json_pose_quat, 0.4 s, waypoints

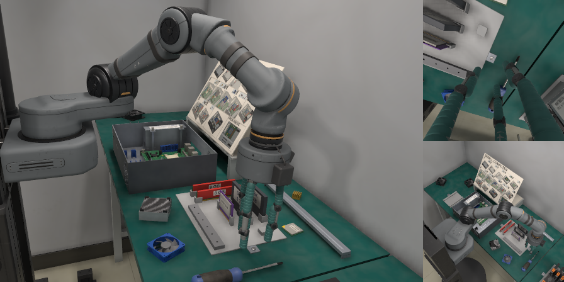R 431 -362 58, -5 -1 -100, 92 -39 -4, 56. Base. Camera 102 -894 491, 37 86 -35, 93 -37 5
{"arm": {"position": [0.431, -0.362, 0.058], "rotation": [0.011, -0.834, -0.551, 0.023], "gripper": 0.056}, "base": [0.000, 0.000, 0.000]}

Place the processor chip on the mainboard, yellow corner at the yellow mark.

{"arm": {"position": [0.564, -0.307, 0.045], "rotation": [0.023, -0.937, -0.334, 0.097]}}
